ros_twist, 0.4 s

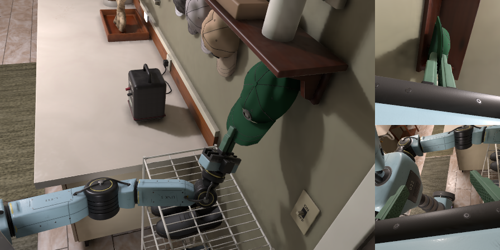R 331 -92 1336, -31 79 -52, 95 29 -12, 110. L 712 274 1323, 39 26 88, -91 -3 41, 5. Camera 316 -304 1908, 31 70 -65, 94 -32 10

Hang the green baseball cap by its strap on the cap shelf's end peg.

right_twist: {linear: {x: 0.000, y: 0.000, z: 0.000}, angular: {x: 0.00, y: 0.00, z: 0.00}}
right_gripper: {position: 0.110}
left_twist: {linear: {x: 0.001, y: 0.000, z: -0.019}, angular: {x: 0.00, y: 0.00, z: 0.00}}
left_gripper: {position: 0.000}
